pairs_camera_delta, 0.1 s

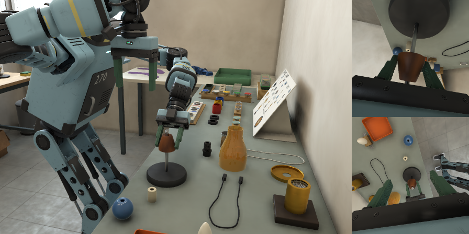R -105 -86 751, -2 94 33, -93 -13 33, 85. L -29 90 961, -21 85 -48, 96 10 -25, 56. Base. Camera 529, 2 -94 -33

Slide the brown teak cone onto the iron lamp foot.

R: position x=+0 y=+0 z=+0 | L: position x=-1 y=+42 z=+15 rotation rx=+0.0 ry=-0.1 rz=-0.1 grip=-10 | base forward=+0 left=+0 turn_left=+0.0
